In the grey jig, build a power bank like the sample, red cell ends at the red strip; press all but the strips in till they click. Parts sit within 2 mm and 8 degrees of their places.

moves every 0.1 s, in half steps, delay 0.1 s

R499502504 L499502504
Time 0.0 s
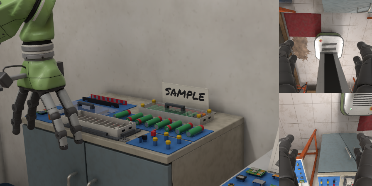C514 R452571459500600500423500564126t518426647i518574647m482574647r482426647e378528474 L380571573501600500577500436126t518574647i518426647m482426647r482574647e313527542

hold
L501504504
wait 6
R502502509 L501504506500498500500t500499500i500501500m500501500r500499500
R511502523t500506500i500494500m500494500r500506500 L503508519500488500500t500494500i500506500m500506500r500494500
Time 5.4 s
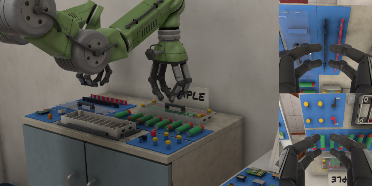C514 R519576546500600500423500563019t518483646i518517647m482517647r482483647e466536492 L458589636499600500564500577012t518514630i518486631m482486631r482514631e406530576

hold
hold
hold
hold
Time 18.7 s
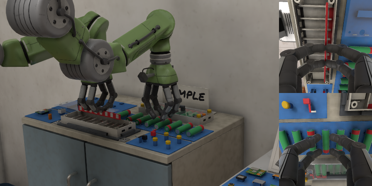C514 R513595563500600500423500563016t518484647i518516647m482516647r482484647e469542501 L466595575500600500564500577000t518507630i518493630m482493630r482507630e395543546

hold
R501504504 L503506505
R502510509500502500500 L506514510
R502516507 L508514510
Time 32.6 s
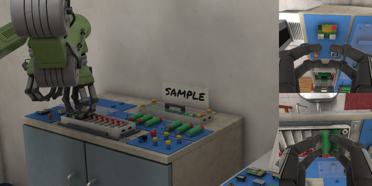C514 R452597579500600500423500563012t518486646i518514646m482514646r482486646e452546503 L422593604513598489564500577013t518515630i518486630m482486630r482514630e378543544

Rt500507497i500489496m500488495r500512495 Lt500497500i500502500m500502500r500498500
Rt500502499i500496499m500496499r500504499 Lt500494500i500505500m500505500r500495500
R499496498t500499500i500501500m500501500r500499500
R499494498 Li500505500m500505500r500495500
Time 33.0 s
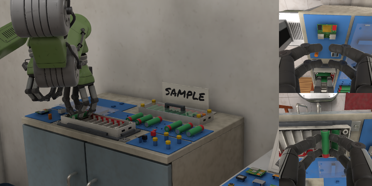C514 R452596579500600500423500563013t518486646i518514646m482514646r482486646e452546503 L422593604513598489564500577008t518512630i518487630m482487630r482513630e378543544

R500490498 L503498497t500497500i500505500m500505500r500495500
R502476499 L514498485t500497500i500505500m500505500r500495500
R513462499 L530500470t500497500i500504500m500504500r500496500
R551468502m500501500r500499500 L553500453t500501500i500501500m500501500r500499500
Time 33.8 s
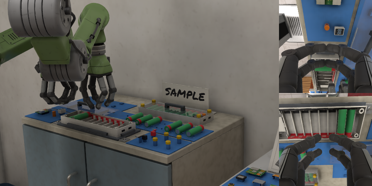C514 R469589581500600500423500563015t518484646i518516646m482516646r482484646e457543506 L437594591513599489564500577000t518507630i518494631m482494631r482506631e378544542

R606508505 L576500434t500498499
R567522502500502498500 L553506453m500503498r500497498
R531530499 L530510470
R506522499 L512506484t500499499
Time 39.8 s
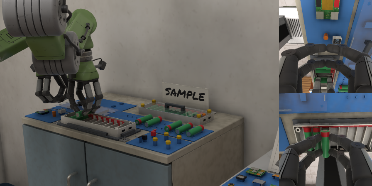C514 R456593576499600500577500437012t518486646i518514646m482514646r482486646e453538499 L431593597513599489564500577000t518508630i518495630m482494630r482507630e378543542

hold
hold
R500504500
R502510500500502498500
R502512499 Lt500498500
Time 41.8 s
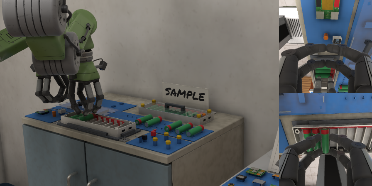C514 R457592576500600500577500436014t518485647i518515647m482515646r482485646e453538499 L431593597513598489564500577000t518507630i518494630m482493630r482507630e378543542

R591490498 L547500460
R605496499 L563500445r500497499
R610498498 L573500436
R608500498 L578500433
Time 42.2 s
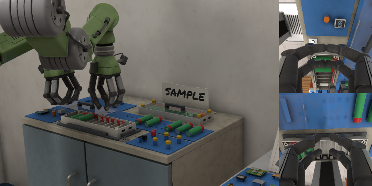C514 R476589576500600500577500436016t518484647i518516647m482516646r482484646e458536502 L440594589513599489564500577000t518507630i518494630m482494630r482507630e379544542

R597506499 L574500434
R581514499500498498500 L564500441
R548522497 L545506460r500498499
R519526498 L527510476
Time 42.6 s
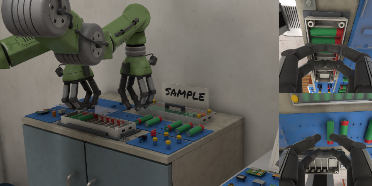C514 R497591576499600500577500436016t518484647i518516647m482516646r482484646e466534506 L456594576512599490564500577000t518507630i518494630m482494630r482507630e383545543

R502516499 L509506488m500502499
hold
R498500500
L498500500
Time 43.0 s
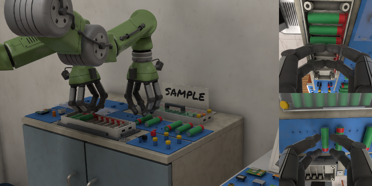C514 R500595576500600500577500436016t518484647i518516647m482516646r482484646e467535507 L460595573513599489564500577000t518507630i518494630m482494630r482507630e385545543

hold
R500508500500502500500 L500508498
R500516500 L500514498
R498520500 L500514498
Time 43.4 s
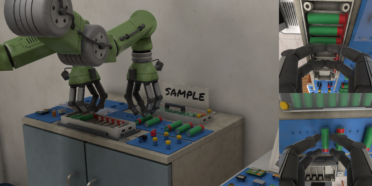C514 R500596576500600500577500436016t518484647i518516647m482516646r482484646e467535507 L460596573513599489564500577000t518507630i518494630m482494630r482507630e385545543

R498518500 L499514498
R499514498 L497516497t500498499i500504498m500504498r500496498
R500508498 L497518497t500495498i500508496m500508495r500492495
Re502484500 L497518495t500494498i500510496m500510494r500490494e498506500
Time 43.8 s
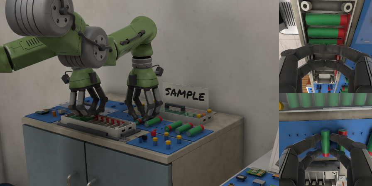C514 R500600577500600500577500436016t518484647i518516647m482516646r482484646e467536507 L460599573513599489564500577000t518507629i518494629m482494630r482507630e384546543

L499514498i500509496r500490494
L497512497t500494498
R500500500 Lm500510494
R500500500 Li500509496m500511494r500489494
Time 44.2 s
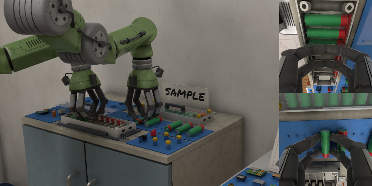C514 R500601576500600500577500436017t518484647i518516647m482516646r482484646e467534507 L460600573513599490564499577000t518506628i518495628m482494630r482506630e384546543

hold
Rt500503500i500497500m500498500r500502500 L497510495
Rt500505500i500495500m500496500r500505500 L497496495
Rt500501500i500499500 L492480500
Rt500503498i500494497m500495498r500505498 L475468519
Rt500508496i500487494m500489495r500510495 L454466538i500510495
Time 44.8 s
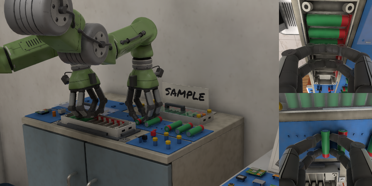C514 R500601577500600500577500436015t518485647i518516647m482515647r482485647e467534507 L460598573513599489564500577000t518506629i518495629m482494630r482506630e384546543

Rt500512495i500482493m500484493r500516493 L435480554
Ri500484493r500516493 L425492564
Ri500485494 L425498562
R499496498 L433498554
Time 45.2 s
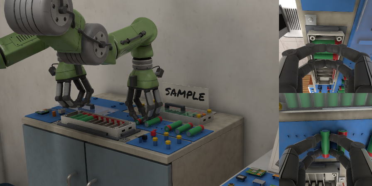C514 R500601577500600500577500436012t518486646i518514646m482514646r482486646e467534507 L447594584514598489564500577000t518506630i518495630m482494630r482506630e380545542

R499478498 L451498541t500496497i500507496m500508495r500492495
R498458500500504500500 L467498525t500500499i500501499m500503498r500497498
R488450497500522500500 L483498512
R477454494500546500500 Lm500502499r500498499
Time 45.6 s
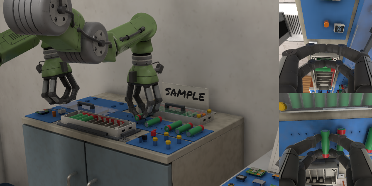C514 R500596577500600500576500435012t518486646i518514646m482514646r482486646e467533507 L436593593514598489564500577000t518507630i518495630m482494630r482506630e378544542

R466470496500570500500
R462488495500588502500
R460498494500594502500
R458500496500594500500
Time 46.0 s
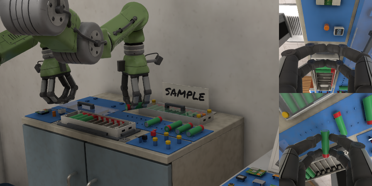C514 R494589576500600500536500407012t518486646i518514646m482514646r482486646e464534505 L435593594513598489564500577000t518508630i518495630m482494630r482506630e378544542

R458498494500596500500 Lm500502498
R458498494500596502500
R458500494500596502500
R458500494500596500500
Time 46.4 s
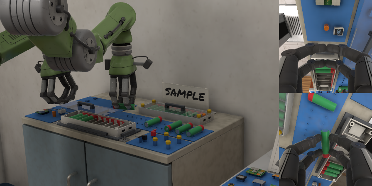C514 R484589575500600501465501406012t518486646i518514646m482514646r482486646e460537502 L435593594513599489564500577000t518508630i518495630m482494630r482506630e378544542

R458500494500594500500
R458498494500596502500
R458498494500596502500
R458500494500596500500
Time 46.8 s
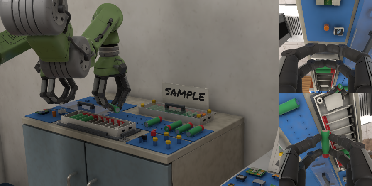C514 R475589574500600501411501454012t518486646i518514646m482514646r482486646e457541500 L435593594513599489564500577000t518508630i518495630m482494630r482506630e378544542

R458500494500596502500
R458498494500594502500
R462500495500590500500
R468506496500582500500
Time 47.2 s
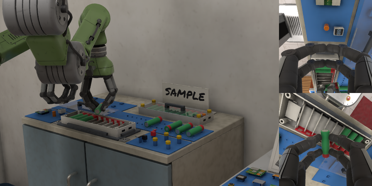C514 R466589573500600500403500524012t518486646i518514646m482514646r482486646e455543498 L435593594513599489564500577000t518508630i518495630m482494630r482506630e378544542

R478514497500556502500
R484520496500528502500
hold
R499502498
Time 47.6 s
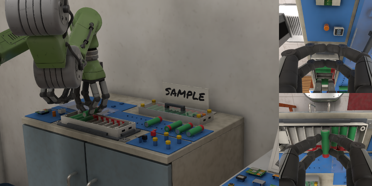C514 R461593572500600500422500563012t518486646i518514646m482514646r482486646e454546497 L435593594513599489564500577000t518508630i518495630m482494630r482506630e378544542

hold
hold
hold
hold
R499504498
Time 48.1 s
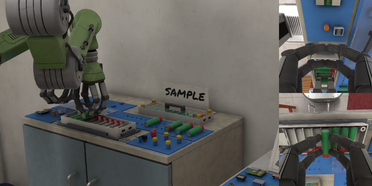C514 R461593572500600500423500564012t518486646i518514646m482514646r482486646e454546497 L435593594513599489564500577000t518508630i518495630m482494630r482506630e378544542

R497510495 Lr500498499
R499512496
R499512498 Lm500502499
R500510498
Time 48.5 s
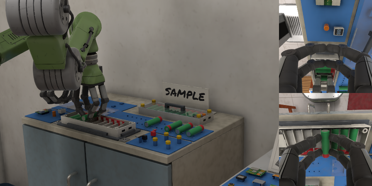C514 R461595572500600500423500563012t518486646i518514646m482514646r482486646e454547497 L435593594513599489564500577000t518508630i518495630m482494630r482506630e378544542

R500506498
hold
R499500498
hold
hold
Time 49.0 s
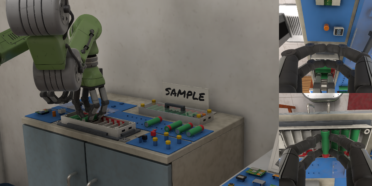C514 R461597572500600500423500563012t518486646i518514646m482514646r482486646e454547496 L435593594513599489564500577000t518508630i518495630m482493630r482506630e378544542

Rt500507497i500490496m500491496r500510496
R500496498t500502499i500497499m500497499r500503499
R500494498t500499500i500501500m500501500r500499500
R500490498t500499500i500501500m500501500r500499500
R499478498t500498500i500501500m500501500r500498500
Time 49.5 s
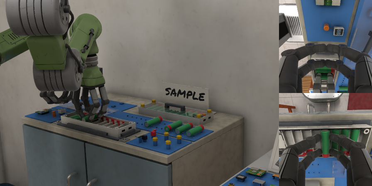C514 R461596572500600500423500563015t518485646i518515646m482515646r482485646e454547496 L435593594513599489564500577000t518508630i518495630m482493630r482506630e378544542

R507466498t500499500i500501500r500499500 L501500496
R538470497t500498500i500502500m500502500r500498500 L512500486
R573480495 L527498476
R598490493 L547500460
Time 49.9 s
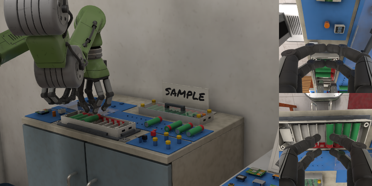C514 R466590572500600500423500563018t518483646i518516646m482516646r482483646e454545497 L437593592513599489564500577000t518508630i518495630m482493630r482506630e378544542

R611498494i500501500 L562500447
R614500495 L573500436
R613500493 L579500431
R602504494 L574500434
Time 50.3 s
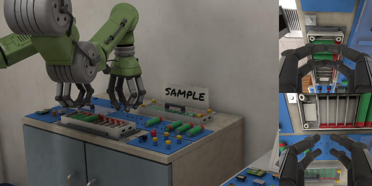C514 R491590571499600500423499563019t518482646i518517646m482517646r482483646e461543501 L451594580513599489564500577000t518508630i518495630m482493630r482506630e381545542

R586512494 L563500443
R555522495 L545506460
R523528497 L525510475
R504518499 L509506488
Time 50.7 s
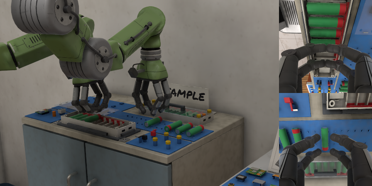C514 R507594570499600500423500563019t518482646i518518646m482517646r482483646e468542504 L464595570512599489564500577000t518508630i518495630m482493630r482506630e387545544

R496504499
hold
hold
hold
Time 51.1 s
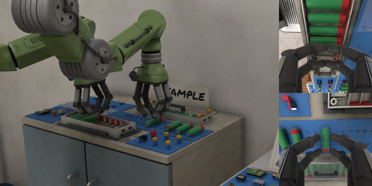C514 R507595570500600500423500563019t518482646i518518646m482517646r482483646e468543504 L464596569513599489564500577000t518508630i518495630m482493630r482506630e387546544

hold
R498508500500502500500 L500506500
R499516498 L500514500
R499520498 L499516498
R498518500 L497514497
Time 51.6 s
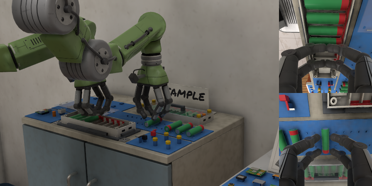C514 R507597570500600500423500564019t518482646i518518646m482517646r482483646e468543504 L465597569513599489564500577000t518508630i518495630m482493630r482506630e387546544

R496514499 L497514497t500498500i500503499m500504498r500496498
R499508498 L497518497t500495498i500507496m500508495r500492495
R500504498 L497520497t500494498i500509496m500510494r500490494
L497516497m500510494
